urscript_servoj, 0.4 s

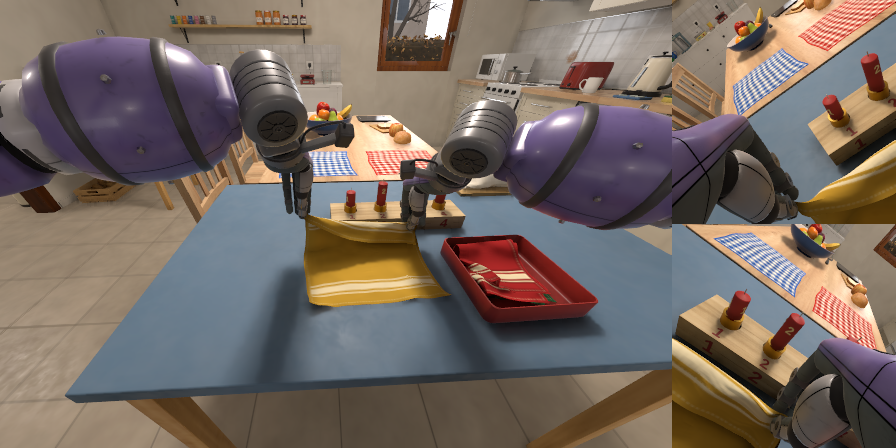R joints 133 50 -85 105 -117 76 -122, 623 -177 61, 0 0 -100, 100 0 0, 0, tips 16 42 123, 21 56 125, 4 55 125, -13 51 122. L joints 144 28 -91 98 68 -82 72, 618 38 107, 0 0 -100, -100 -1 0, 0, tips 12 -37 125, 20 -49 125, 4 -46 124, -13 -47 122. Torso joints 200. Base. Camera 235 -4 335, 82 -4 -57, -5 -100 0
servoj([2.3218, 0.8691, -1.4846, 1.8348, -2.0381, 1.3226, -2.1358]) # right
rq_move(255) # right
set_thumb([0.016, 0.042, 0.123]) # right
set_index([0.021, 0.056, 0.125]) # right
set_middle([0.004, 0.055, 0.125]) # right
set_ring([-0.013, 0.051, 0.122]) # right
servoj([2.5071, 0.4905, -1.5825, 1.7168, 1.1827, -1.4270, 1.2648]) # left
rq_move(255) # left
set_thumb([0.012, -0.037, 0.125]) # left
set_index([0.020, -0.049, 0.125]) # left
set_middle([0.004, -0.046, 0.124]) # left
set_ring([-0.013, -0.047, 0.122]) # left
set_torso([0.200])
set_base([0.000, 0.000, 0.0000])

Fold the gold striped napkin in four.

servoj([2.3262, 0.8720, -1.4796, 1.8366, -1.9808, 1.3579, -2.1496]) # right
set_thumb([0.017, 0.051, 0.120]) # right
set_index([0.020, 0.048, 0.122]) # right
set_middle([0.005, 0.052, 0.124]) # right
servoj([2.5032, 0.5013, -1.5734, 1.7583, 1.2097, -1.4567, 1.2855]) # left
set_thumb([0.016, -0.056, 0.119]) # left
set_index([0.019, -0.039, 0.121]) # left
set_middle([0.004, -0.045, 0.124]) # left
set_base([0.000, 0.000, -0.0001])
